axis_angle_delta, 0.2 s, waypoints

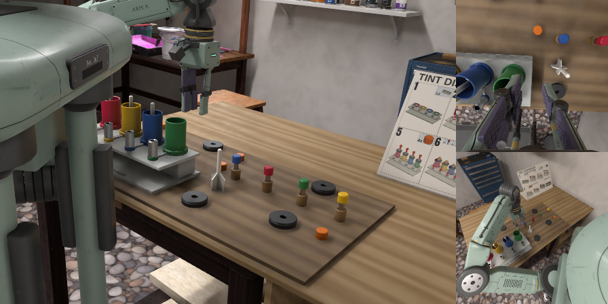R 518 -242 195, 1 0 -100, -53 -85 -1, 30. Base. Camera -534 -393 498, 93 6 -36, 9 -99 6

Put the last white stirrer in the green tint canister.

position: -2.4 -4.4 -2.2; rotation: -0.25 0.23 -0.94 1.5
base: 0.0 0.0 0.0
